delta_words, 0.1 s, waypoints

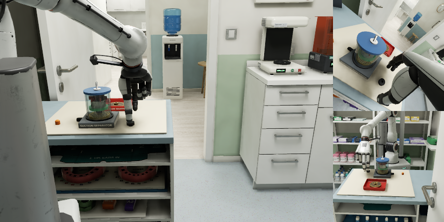R -135 332 981, 0 100 -1, -4 1 100, 104, tips 22 4 177, 34 129 178, 9 129 178, -14 57 94, -31 55 84. Base. Camera 397, 0 32 95, 100 1 0

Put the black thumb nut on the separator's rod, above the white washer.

R left 1 down 19 near 1 cw 1 close 42t500521500i500477500m500476500r500500500l500500500 B500500500
